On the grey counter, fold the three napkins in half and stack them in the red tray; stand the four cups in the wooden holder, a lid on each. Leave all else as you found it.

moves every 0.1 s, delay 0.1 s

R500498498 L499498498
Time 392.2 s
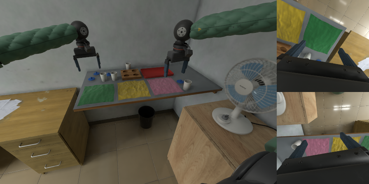C536 R552572393500600500408500461110e655494320 L423574414500600500408500461110e356534307

R499496498 L500497498
R499493499e494493507 L500493499e506498506
R500488499e494487507 L500488499e506493506
R500482498e494481507 L499482498e505487505
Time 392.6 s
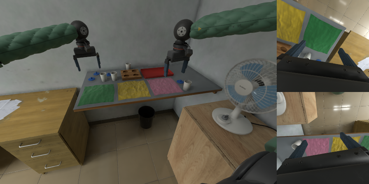C536 R552572393500600500408500461110e655494320 L423574415500600500408500461110e357534307

R500478497e494478507 L499479498e505484505
R499474498e494475506 L499474498e506480506
R499472498e494475506 L500472498e507480506
R500473499e494476506 L500473499e507481506
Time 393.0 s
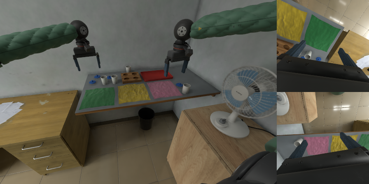C536 R552570392500600500408500461110e655493320 L423573414500600500408500461110e356533307

R500476499e494477506 L500476499e506482506
R500480498e494478507 L499480498e506484506
R499478498e494478507 L499479498e505484505
R499479498e494478507 L499479498e506484506
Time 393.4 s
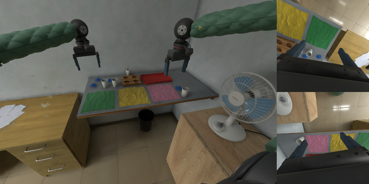C536 R552570392500600500408500461110e655493320 L423572414500600500408500461110e356533307

R500477498e494478507 L500478498e506483506
R500477498e494477507 L500477498e506482506
R500478498e494477507 L499478498e506483506
R500478498e493477507 L499478499e506484506
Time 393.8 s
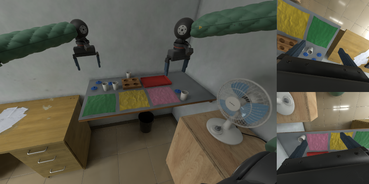C536 R552570392500600500408500461110e655493320 L423572414500600500408500461110e356533307

R499477498e494477507 L499478499e506483506
R499478498e494477508 L500478498e506483506
R500476498e494476507 L500476498e506481506
R500477498e493476507 L499477498e506481506
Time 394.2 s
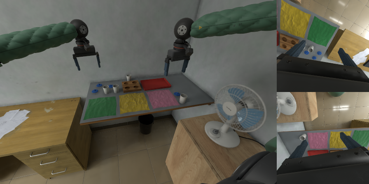C536 R552570392500600500408500461110e655493319 L423572414500600500408500461110e357533307

R499478498e493477507 L499478498e506483506
R499479498e493478508 L499479498e506485506
R500478498e494477507 L500478498e507483506
R500478498e494478507 L500479498e507483506
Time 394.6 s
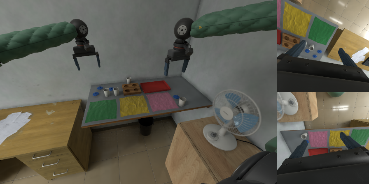C536 R552570392500600500408500461110e655493319 L423572414500600500408500461110e356533307

R499480498e493479508 L500481498e506485506
R499485498e493480509 L499485498e506487506
R500490498e493485509 L499490498e506493506
Le506499506
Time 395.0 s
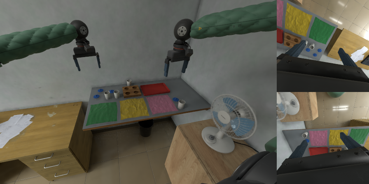C536 R552572392500600500408500461110e655494320 L423574414500600500408500461110e356534307

hold
hold
hold
L499498498
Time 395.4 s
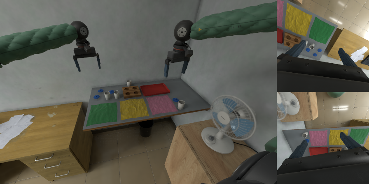C536 R552572392500600500408500461110e655494319 L423574414500600500408500461110e356534306

L499498498
R499498498 B502500499
B504501497
B507502494
B510503492
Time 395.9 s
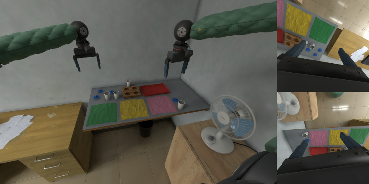C535 R552572392500600500408500461110e654494320 L423574414500600500408500461110e356534308

B513504491
B516504489
B518505487
B520505485
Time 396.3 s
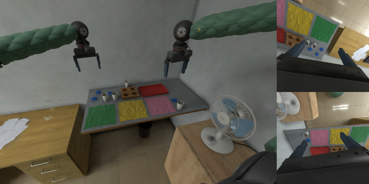C535 R552572393500600500408500461110e654493320 L423574414500600500408500461110e356534309

B522506484
B524506482
B526507481
B528507480
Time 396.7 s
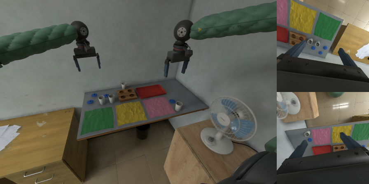C536 R552572392500600500408500461110e654494320 L423574414500600500408500461110e356534309

B529507478
B530508477
B531508477
B532508477
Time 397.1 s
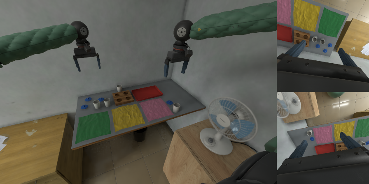C536 R552572392500600500408500461110e655494320 L423574414500600500408500461110e356534309

B532508477
B533508476
B533508476
B532508476
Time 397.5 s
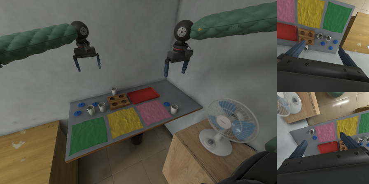C536 R552572392500600500408500461110e655494320 L423574414500600500408500461110e356534309

B531508476
B530508478
B529508479
B529508479
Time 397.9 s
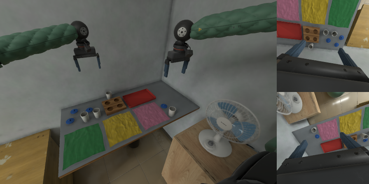C536 R552572392500600500408500461110e655494319 L423574414500600500408500461110e356534309

B527507480
B525506481
B523506483
B522506484
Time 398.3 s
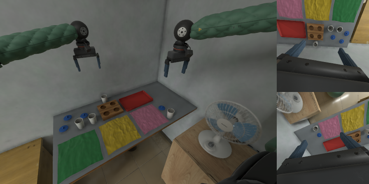C536 R552572392500600500408500461110e655494319 L423574414500600500408500461110e356534308

B519505486
B516504488
B514504490
B511503492
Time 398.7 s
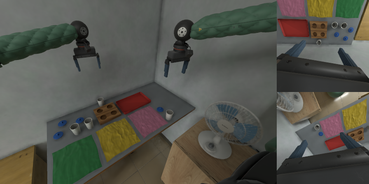C536 R552572392500600500408500461110e655494319 L423574414500600500408500461110e356534307

B509502493
B506501496
B503501498
hold
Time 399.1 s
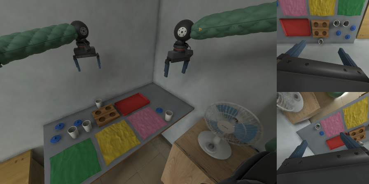C536 R552572392500600500408500461110e655494319 L423574414500600500408500461110e356534306

hold
hold
hold
hold
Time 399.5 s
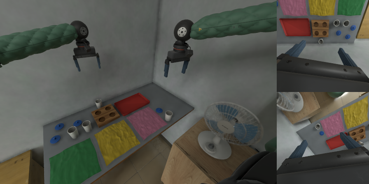C536 R552572392500600500408500461110e655494320 L423574414500600500408500461110e356534307

L499499499
hold
R501498498
R502498497500501500500
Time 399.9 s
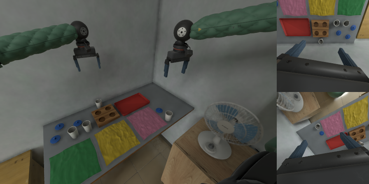C536 R552572392500600500408500461110e655494319 L423574414500600500408500461110e356534306

R503498497
R504498498501502500500
R505498499501503500500
R506498499500503500500e496496503
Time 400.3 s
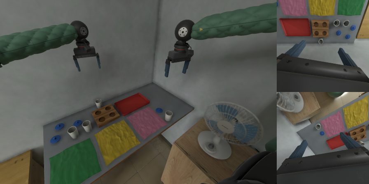C536 R554572392500600500407500464110e656495318 L423574414500600500408500461110e356534306

R507498499500503500500e496496502
R508498499501503500500e498498501
R509499499501504500500e499500501
R510498499500504500500e500500501
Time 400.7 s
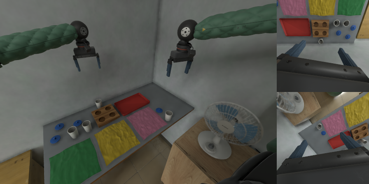C536 R557572393499600501405500468110e658495316 L423574414500600500408500461110e356534306

R512499499500504501500e501501500
R512499499500505501500
R513499499501506500500
R513499499501506500500e501501499
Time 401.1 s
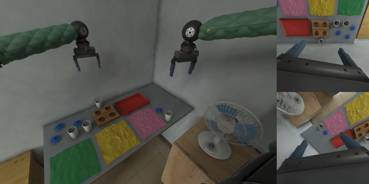C536 R562572393498600501403498475110e662498312 L423574414500600500408500461110e356534306

R513500498500506501500e501501498
R514500498500506501500e502502498
R515501498500506501500e503504498
R515501498500507501500
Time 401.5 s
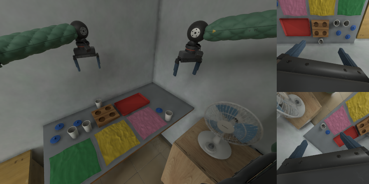C536 R568573393497600502401497484110e665500308 L423574414500600500408500461110e356534306

R515502498500507501500
R515502497500507501500
R516504497500508501500
R515504497500508501500
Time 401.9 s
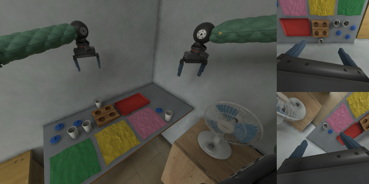C536 R575575393495600502400495495110e670505304 L423574414500600500408500461110e356534306

R514504497500507501500
R514505497500507501500
R514506496499508501500e506513500
R513507496499508502500e507517501
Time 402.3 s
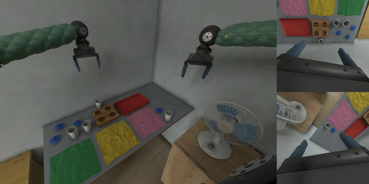C536 R581578393493600502400493506110e673509299 L423574414500600500408500461110e356534306

R512508497499507502500e506518502
R511508497499508502500e506520503
R510509497499508502500e507523503
R509509496499507502500e507525504
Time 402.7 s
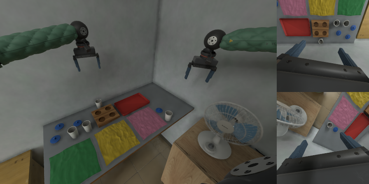C536 R587582393490599501402490519110e676514296 L423574414500600500408500461110e356534307

R507511496499507502500e507527505
R506511497499507502500e506528507
R504511497499507502500e506529507
R503511497498507502500e505531509
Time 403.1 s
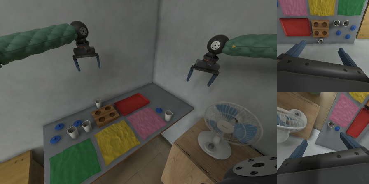C536 R590587392486599501405487529110e679522294 L423574414500600500408500461110e356534307

R502512498498507502500e505533510
R501512498498507502500e505532509
R499513498498507502500e503531511
R497512498498506502500e502530512
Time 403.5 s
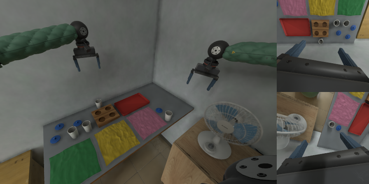C536 R591593392483599499410485540110e681530294 L423574414500600500408500461110e356534307

R496512498498505502500e501530513
R495512499498505501500e500528514
R494512499498506501500e499529515
R492511500498506501500e498528516
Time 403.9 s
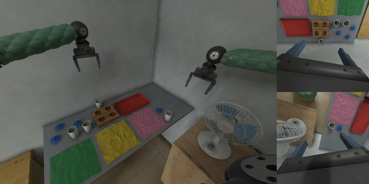C536 R589600392480598498414484548110e682540296 L423574414500600500408500461110e355534307

R491510500498505501500e498524515
R490511500498504501500e496522517
R489510500498504501500e495520518
R489509500498504501500e495520518
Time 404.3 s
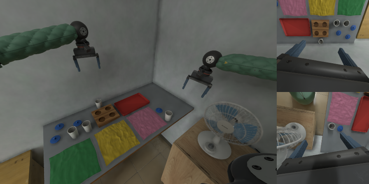C536 R585605393478597496418484555110e681547300 L423574414500600500408500461110e355534306

R488508501499504500500e495520518
R487508501499504500500e493518520
R487507501498504500500e493515521
R486507501498504500500e492513521
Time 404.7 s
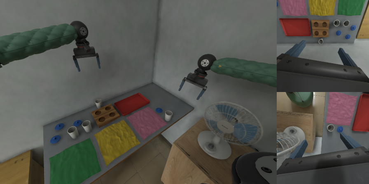C536 R580610394477597495421485560110e680552305 L423574414500600500408500461110e356534306

R486506501499503500500e491512521
R486505501499503499500
R486504501499503499500
R486504501499503499500
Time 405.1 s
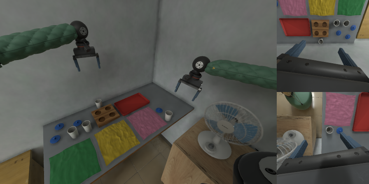C536 R574613395478597493424487564110e677555311 L423574414500600500408500461110e356534306

R486503501499503499500e490508521
R487502502499503498500e489505521 Le508502507
R487502502500503498500e489504521 Le508503507
R486501502500503498500e490505521
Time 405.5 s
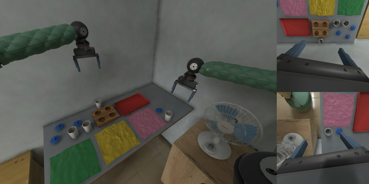C536 R569616396479598493427490567110e675558316 L423575414500600500408500461110e356535306

R485500502500503498500e488501522 Le508505507
R487499502500502498500e488499521
R489499502500503497500e489499520
R490499501500503497500e488497519 Le507503506
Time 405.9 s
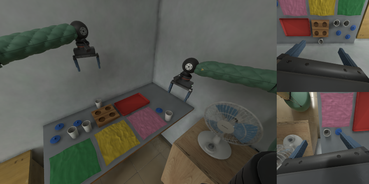C536 R564616398482598493429492570110e672557322 L423574414500600500408500461110e356534306

R491499501500502498500e489497518
R492497501500502498500e489496516
R492498501500502497500e489494517 Le507502506
R492498501501502497500e489493516
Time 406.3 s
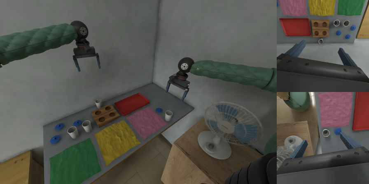C536 R560616399486599493432495573110e669555326 L423574414500600500408500461110e356534306

R493497502501502497500e489494516
R494496502501503497500e489493515
R494496501501502498500e491493513
R495496501501502498500e490492513
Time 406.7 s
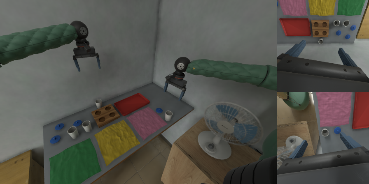C536 R557615400490599495434497575110e667552329 L423574414500600500408500461110e356534306

R496497501501502497500e491493513
R497496501501502497500e490493513
R497496501501502498500e490491512
R497496501501502498500e490492512
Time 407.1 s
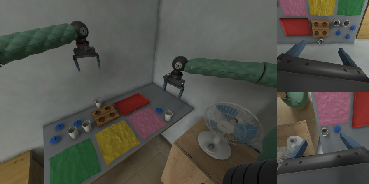C536 R556615401493600497436498577110e664549332 L423574414500600500408500461110e356534306

R498496500501502498500e491493511
R498496500501502498500e491493511
R498496500501501498500e492493510
R499496500501501498500e493493509
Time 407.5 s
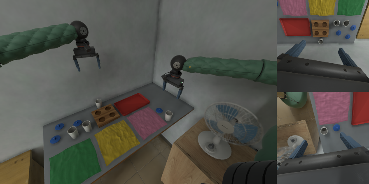C536 R555614402496600498439499579110e663547334 L423574414500600500408500461110e356534306

R499496500e492492509
R499497500500501499500
R499497500501502499500
R499497500501501499500
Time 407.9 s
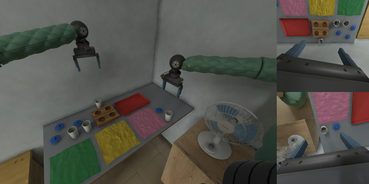C536 R555613403498600499440500580110e662545335 L423574414500600500408500461110e356533306

R499497499501501499500
hold
R500497499500500499500
R500497499500500499500e493493508
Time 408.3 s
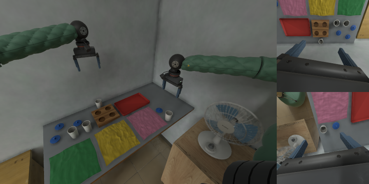C536 R555612403499600500441500581110e662545335 L423574414500600500408500461110e356533306

hold
R499498498
hold
hold
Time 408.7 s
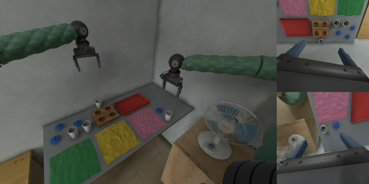C536 R555612404500600500441500581110e662544335 L423574414500600500408500461110e356534306

hold
hold
R499498498
R499496497
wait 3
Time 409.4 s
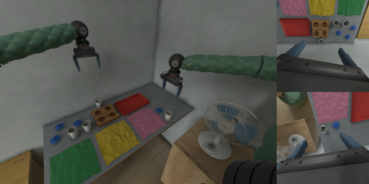C536 R555612403500600500441500581110e662544335 L423574414500600500408500461110e356534306

R498501499 L505504496500503500500
R497504500500500500495 L510510494500506500495
R496507501 L514514493500507500500
R495508502500500500496 L517517492500509500491
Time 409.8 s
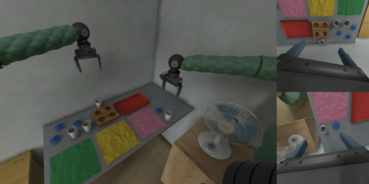C536 R554613404500600500441500581105e661544336 L426577413500600500406500467108e356536307

R495509503 L520521491500511500500
R495510503500500500496 L523523490500512500496
R494512503 L525525490500513500500
R493513504501501500495 L527527489500515499495e512517512
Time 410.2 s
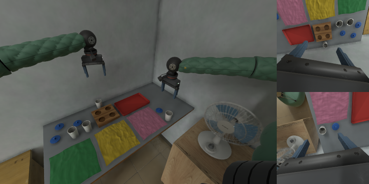C536 R552618405500600499441501581097e658544339 L435587410499600500402499483097e358542309

R493514504 L528529488500516499500e513516512
R493514504500500500494e485497516 L530531488500516500494
R492515504 L531532487500516500500
R492514505500500500495 L531531488501516500495
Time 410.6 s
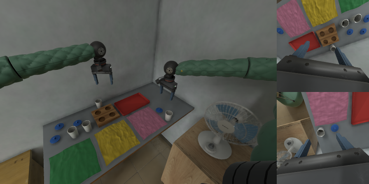C536 R549625408500600500442500581086e655543343 L448600405499600500400500507086e362547313

R492516505 L531533487500517500500
R492516505501500500494 L533533487500518499494
R493516505 L532532487500517499500
R493516504500501500495 L533533486500517500495
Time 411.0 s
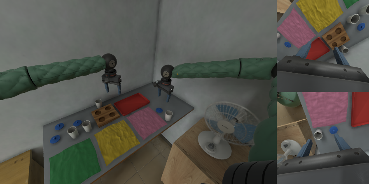C536 R546633411500600500442500581075e650544347 L462615400500600500405500532075e367556317

R492515504 L531531487500517500500e521518513
R492515504500500500495e483501516 L531532488500517500495e523518513
R493515504e483500516 L530530488500516500500e522520512
R493513504501500500496 L529529488500515500496e522520511
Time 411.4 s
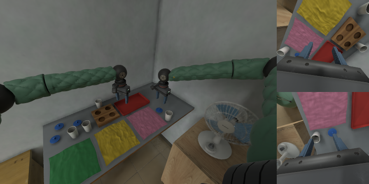C536 R543641413500600499442501582065e646544352 L476630396500600499417500555065e375563322

R493513504 L526527489501514499500e521519510
R493512504500500500497 L525526489501514499497
R494510503 L522522490500512500500
R495509502 L521521491500511500497
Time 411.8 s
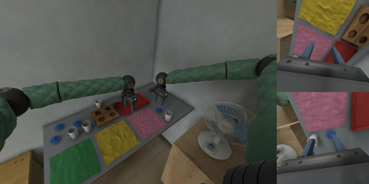C536 R540647416500600499442501582058e641546356 L488643391500600500430500572058e382570325

R496507502 L517517493500509500500
R496506501501501500496 L515514493500508500500
R496504501 L512510494500506500500
R497503500500500500500 L507507496500504500500
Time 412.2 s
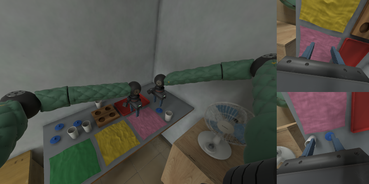C536 R539651417500600500443500582054e639547357 L495651389500600500441500580055e387574327

L503502497
hold
hold
hold
L500499499
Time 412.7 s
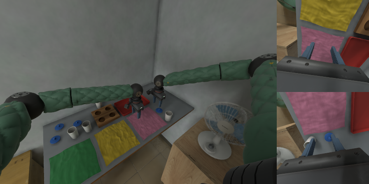C536 R538652417500600500443500582054e639547358 L497652388500600500442500582055e388575327

hold
L499498498
hold
hold
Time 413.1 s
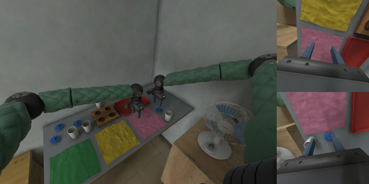C536 R538652417500600500443500582054e639547358 L497652388500600500442500582055e388575327

hold
R500510499 L500510499
R500524499 L500524499e510516502
R500535499 L500535499e510520501
R500538500 L500539500e511524500
